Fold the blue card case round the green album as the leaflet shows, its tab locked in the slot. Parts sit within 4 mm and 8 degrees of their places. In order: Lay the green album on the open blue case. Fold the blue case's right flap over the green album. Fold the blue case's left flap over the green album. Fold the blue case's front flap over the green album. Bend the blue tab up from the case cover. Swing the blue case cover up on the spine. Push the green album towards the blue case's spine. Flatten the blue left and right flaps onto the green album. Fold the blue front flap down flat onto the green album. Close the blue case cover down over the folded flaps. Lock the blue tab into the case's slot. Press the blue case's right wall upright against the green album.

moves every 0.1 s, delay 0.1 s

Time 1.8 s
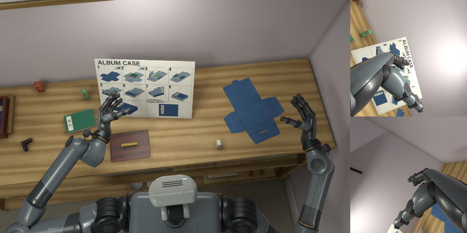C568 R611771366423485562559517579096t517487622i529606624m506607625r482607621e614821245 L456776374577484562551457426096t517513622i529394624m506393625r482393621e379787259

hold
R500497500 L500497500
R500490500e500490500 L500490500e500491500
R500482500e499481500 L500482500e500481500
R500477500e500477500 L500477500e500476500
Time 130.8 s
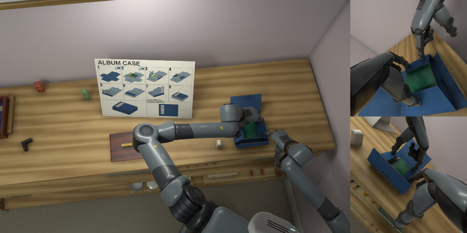C568 R612846356498600505469495595071t517487622i529605624m506543575r487540567e663808251 L591843378508600502406508467056t517503623i528405625m506456575r487459567e478782342

R498504500 L503508501498499505500
R498503500 L501506500
L500504500
L499505500t501500500
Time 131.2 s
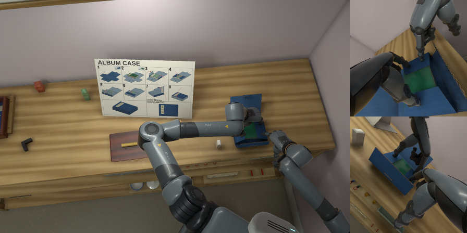C568 R611847356498600505469495595071t517487622i529605624m506543575r487540567e662809251 L592845378501600500406501466056t516503623i528405625m506456575r487459567e483784344

Ri500499500 L499505500500500501500
Ri500498500 L500505500
Ri500497501 Li500500499
Ri500496501
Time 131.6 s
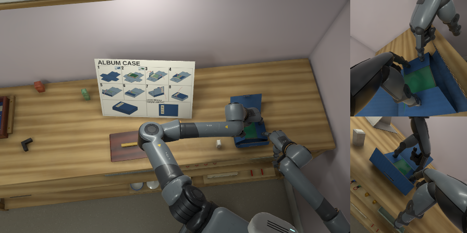C568 R611847356498600505469495595071t517487622i529605623m506543575r487540567e662809251 L592845378502600501406502466056t517503623i528405625m506456575r487459567e483785344

R501501500i499494502
Ri499493502
Ri499493502 Lt501500501
Ri499492502 Li500500501
Ri499492502
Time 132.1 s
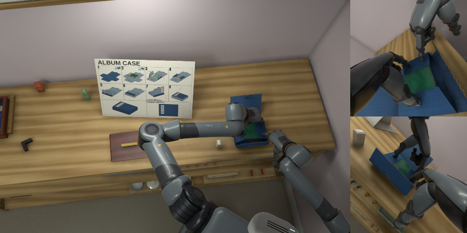C568 R611847356498600505469494595069t517487622i529602624m506543575r487540567e662809251 L592845378502600500406502466057t517503624i528404624m506456575r487459567e483785344

Ri499492502
Ri499492502 Lt501502500i500502501
Lt500497501i499506501m500500499r500500499
Lt500492501i499511501m500500497r500500497
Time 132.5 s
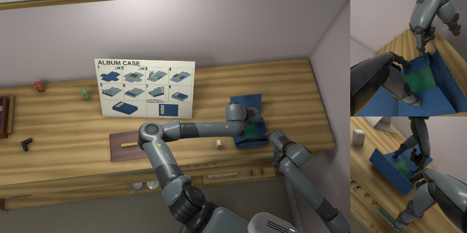C568 R611846356498600506469494595068t517487622i528599625m506543575r487540567e662809251 L592845378502600500406502466057t517503624i528404625m506456575r487459567e483785344

L499505500t500485502i499517501
Lt500481501i498522500m500500497r500500497
L498506500t500486501i499517501m500500497r500500497
Lt501493500i500507500m500500497r500500497
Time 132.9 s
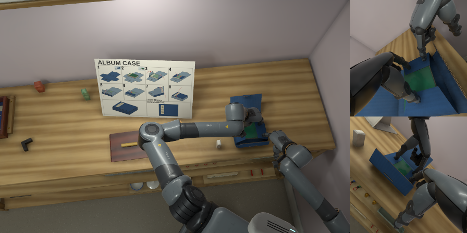C568 R611846356498600506469494595068t517487622i528598626m506543575r487540567e662809251 L592845378502600501406502466045t517496626i527413626m506456572r487459564e484785344

Lt501498499i501497500m500500497r500500497
Lt501503499i501493500m500500497r500500497
Ri500495501 Lt500505499i501492500m500500497
Lt500507499i501490500m500500497r500499498
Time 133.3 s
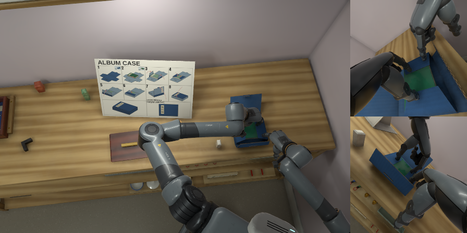C568 R611846356498600506469494595067t517487622i528598626m506543575r487540567e662809251 L592845378502600500406502466038t517492625i527419626m506456568r487459560e483784344

Lt500506499m500500499r500499500
Ri500496500 Lt500505499i501489499m500500502r500499502
Lt500504499m500500503r500500503
Ri500497500 Lm500500504r500501504
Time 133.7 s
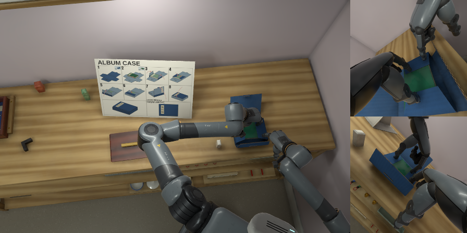C568 R611846356498600506469494595067t517487622i528597626m506543575r487540567e662809251 L592845378502600501406502466045t517498624i527417626m506456567r487458559e483784344

Ri500497501 Lt500503500i501492499m500500503
Ri500495501 Lm500500503r500501503
L500506500
Lm500500502
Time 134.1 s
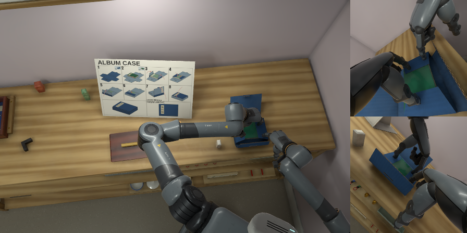C568 R611846356498600506469494595067t517487622i528597625m506543575r487540567e662809251 L592845378502600501406502466051t516501624i527411625m506456571r487460563e483785344

Lr500500501
R500503500i499495501
Ri499494501 Lm500500501r500500501
hold
L499505501
Ri499493502
Lt500501500
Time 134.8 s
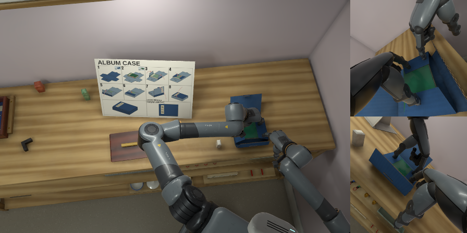C568 R611846356498600506469494595067t517487622i528596626m506543575r487540567e662809251 L592845378502600500406502466053t516502624i528408625m506456573r487460565e483785344

Li500497500
Ri500495501
hold
Ri500497500
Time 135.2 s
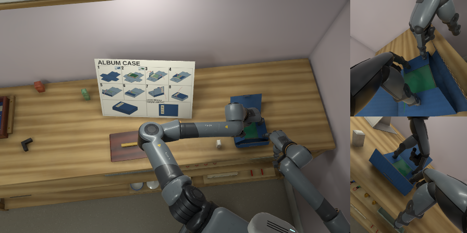C568 R611846356498600506469494595066t517487622i528595626m506543575r487540567e662809251 L592845378502600500406502466053t516502624i528408625m506456573r487460565e483785344

R501503500i500498500
R502499500i500499500
R505496501
R513495504i500499500
R520498506i501507498
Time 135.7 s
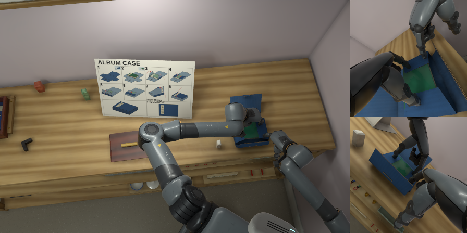C568 R612846356498600505469495595066t517487622i528595626m506543575r487540567e663808251 L592845378502600500406502466055t516502624i528406625m506456573r487460565e483785344

R519504506i501510498
R513509505i501510498
R505510504
R500510502
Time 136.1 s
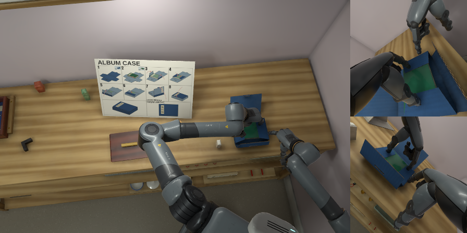C568 R619846358498600505469495595070t517487622i529604624m506543575r487540567e664806251 L592845378502600500406502466055t516503624i528406625m506456573r487460565e483785344

R496506500
R494506499
R492505500
R491505500
